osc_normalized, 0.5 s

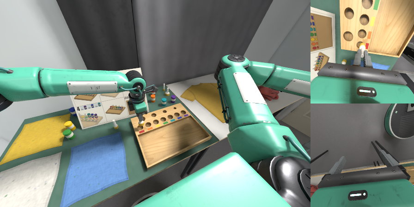R 80 -683 142, 0 0 -100, 0 100 0, 110. L 487 -102 121, 0 0 -100, -100 0 0, 9. Base. Camera 132 -36 531, 69 -29 -66, -39 -92 0

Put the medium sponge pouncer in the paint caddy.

[0.000, 0.000, 0.000, 0.000, 0.000, 0.000, -1.00, 0.251, -0.397, -0.010, 0.000, 0.000, 0.000, 0.86, 0.000, 0.000, 0.000]
